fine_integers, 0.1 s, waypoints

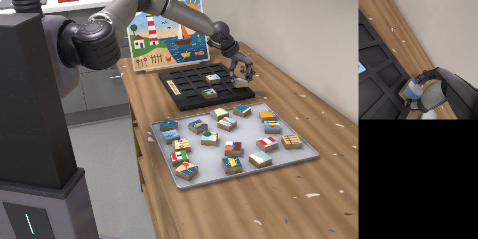R 488 -472 59, -13 3 -99, 52 -85 -10, 39, tips 13 12 104, 20 64 105, 5 64 105, -8 36 47. Base. Camera -721 -599 610, 83 25 -51, 26 -96 -5
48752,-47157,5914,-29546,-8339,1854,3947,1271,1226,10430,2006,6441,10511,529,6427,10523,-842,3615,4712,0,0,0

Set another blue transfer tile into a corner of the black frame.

48884,-47197,4123,-29534,-8338,1850,2412,1371,3227,10130,1906,5541,10411,529,5527,10323,-840,3619,4704,47,34,10
